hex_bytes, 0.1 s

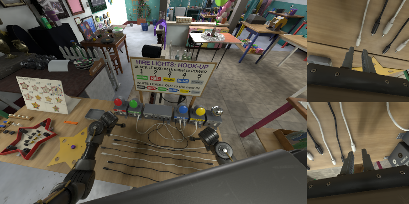R 359 703 245, 37 92 13, -11 -10 99, 21. L -322 704 330, -34 94 6, -16 1 -99, 21. Base. Camera 768, 0 75 66, 100 0 0

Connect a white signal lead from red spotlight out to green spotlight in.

7C67DE8248207F283FCEB7F18028197EA7FA7D8CE6800800800
